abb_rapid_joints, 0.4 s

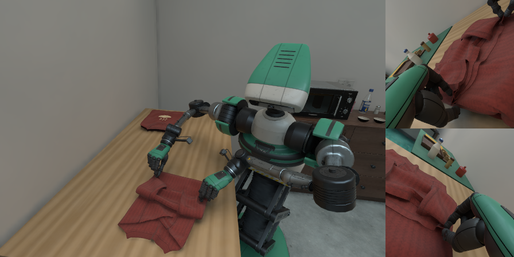R joints 129 115 -125 136 60 -34 18, 457 -330 853, 33 9 -94, 91 23 34, 0, tips 16 40 123, 17 54 124, 6 45 63, -10 43 56, -22 41 51. L joints 108 16 -109 130 27 -84 105, 407 -92 834, 28 -10 -95, -89 33 -30, 11, tips 15 -29 125, 15 -65 126, 7 -43 73, -10 -40 66, -22 -39 59. Torso joints 162. Base. Camera 939 264 1434, -70 -58 -42, -66 75 4
T_ROB_R: MoveAbsJ [128.7,115.2,-124.9,136.3,59.7,-34.0,18.3], vmax, fine, tool0;
T_ROB_R: g_MoveTo 0.0;
T_ROB_R: Set_thumb [15.5,39.7,122.6];
T_ROB_R: Set_index [16.5,54.1,123.9];
T_ROB_R: Set_middle [6.5,44.9,62.6];
T_ROB_R: Set_ring [-10.4,42.8,56.0];
T_ROB_R: Set_little [-21.7,41.4,51.3];
T_ROB_L: MoveAbsJ [107.9,16.1,-108.6,129.6,27.4,-83.7,105.1], vmax, fine, tool0;
T_ROB_L: g_MoveTo 10.9;
T_ROB_L: Set_thumb [15.0,-28.6,124.6];
T_ROB_L: Set_index [15.0,-65.5,125.7];
T_ROB_L: Set_middle [6.7,-43.5,73.4];
T_ROB_L: Set_ring [-9.5,-39.9,65.6];
T_ROB_L: Set_little [-21.7,-39.5,58.8];
Set_torso [162.0];
Set_base [0.0,0.0,0.0];

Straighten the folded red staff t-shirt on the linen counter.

T_ROB_R: MoveAbsJ [128.8,115.3,-124.8,136.3,59.8,-34.0,18.2], vmax, fine, tool0;
T_ROB_R: Set_thumb [16.0,45.8,120.5];
T_ROB_R: Set_index [17.0,48.9,121.6];
T_ROB_R: Set_middle [6.4,44.8,63.2];
T_ROB_R: Set_ring [-10.2,42.5,56.0];
T_ROB_R: Set_little [-21.3,41.5,51.3];
T_ROB_L: MoveAbsJ [108.6,16.7,-103.4,125.7,41.5,-80.4,97.5], vmax, fine, tool0;
T_ROB_L: g_MoveTo 11.3;
T_ROB_L: Set_thumb [15.1,-28.8,124.8];
T_ROB_L: Set_index [15.2,-64.6,125.6];
T_ROB_L: Set_middle [6.6,-43.6,73.6];
T_ROB_L: Set_ring [-9.6,-40.0,64.9];
T_ROB_L: Set_little [-21.5,-39.3,58.9];
Set_base [-0.1,0.0,0.0];
